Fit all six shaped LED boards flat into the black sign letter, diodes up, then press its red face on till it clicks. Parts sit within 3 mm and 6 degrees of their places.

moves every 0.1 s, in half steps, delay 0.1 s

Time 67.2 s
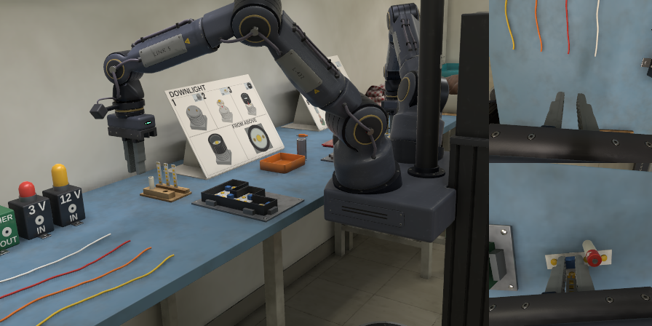C516 R637620753500600500450500413013e626513693 L434584540500600500422500563018e505503517

R499498496
R499498496
hold
hold
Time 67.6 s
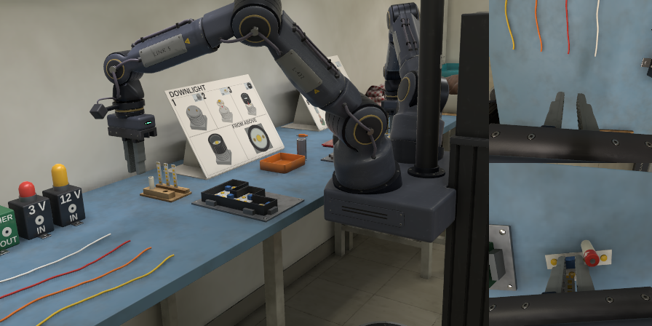C516 R636620753500600500450500413013e626513692 L434584540500600500422500563018e505503517

R488498482
R478496467
R472480459
R472464453
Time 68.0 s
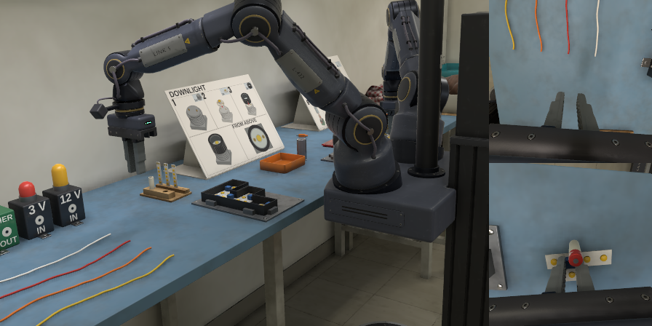C516 R633619747500600500450500413013e625508689 L434584540500600500422500563018e505503517

R468444443
R464432434500500500500
R460428427
R459434422
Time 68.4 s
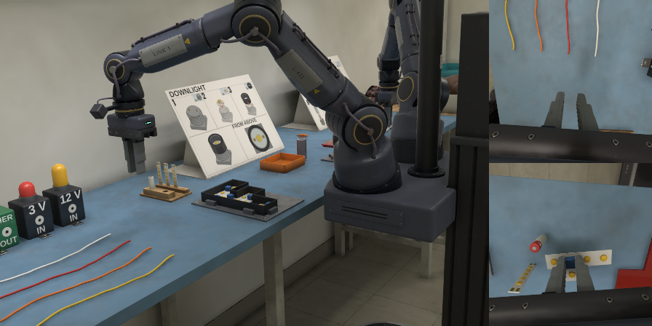C516 R625606734500600501450501413013e625495675 L434584540500600500422500563018e505503517

R454442419498502499500
R451454416498506499500
R445468414500514500500
R441478415499520502500
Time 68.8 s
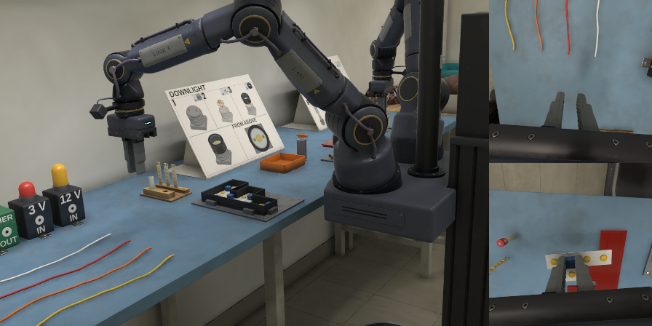C516 R614595716501600501446501416013e630485658 L434584540500600500422500563018e505503517

R434488415498526501500
R432494415498528499500
R432498417498530499500
R430498416499530502500
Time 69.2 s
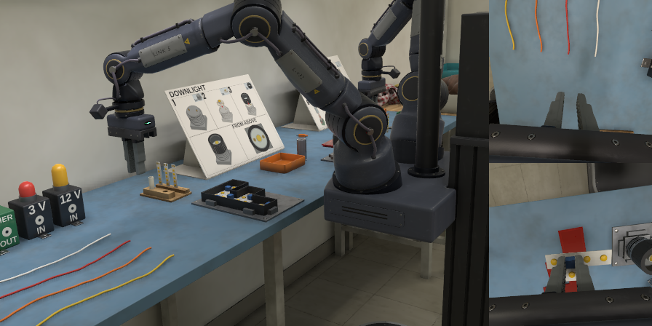C516 R600594697501600500430501428013e634483650 L434584540500600500422500563018e505503517

R432500417499530502500
R432500417499532502500
R432500417499532502500
R432500417498532499500
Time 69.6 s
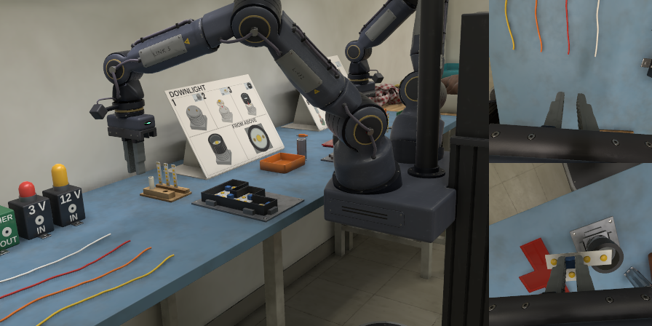C516 R585594679500600501416501446013e635482649 L434584540500600500422500563018e505503517

R430500416498532499500
R430498416499530502500
R430498414499530502500
R430500414499532502500
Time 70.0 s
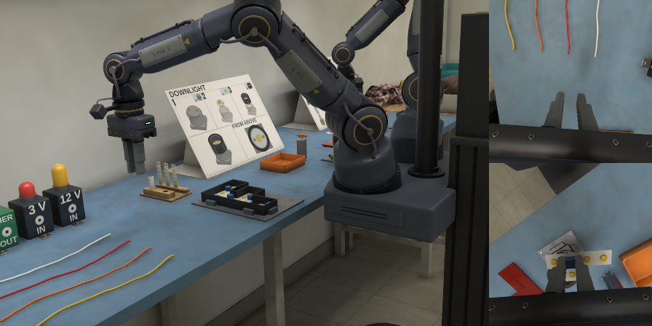C516 R570594661501600501406501466013e627482650 L434584540500600500422500563018e505503517

R430500416498532501500
R430500416498532501500
R431500419499530502500
R430498416499530502500
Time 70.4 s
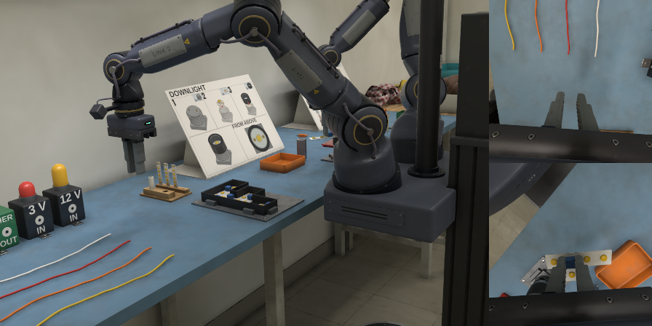C516 R555594643501600501401501488013e612482649 L434584540500600500422500563018e505503517

R430498416499532502500
R432500417499532502500
R433500419498530501500
R431498419498530501500
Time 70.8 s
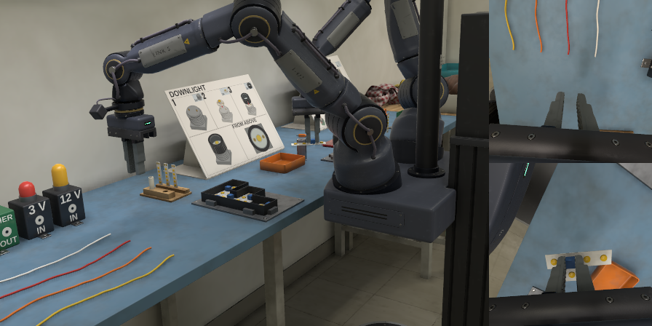C516 R540594624501600500401501511013e596483640 L434584540500600500422500563018e505503517

R431498419499530502500
R432500417499530502500
R432500417499532502500
R433498419499530502500
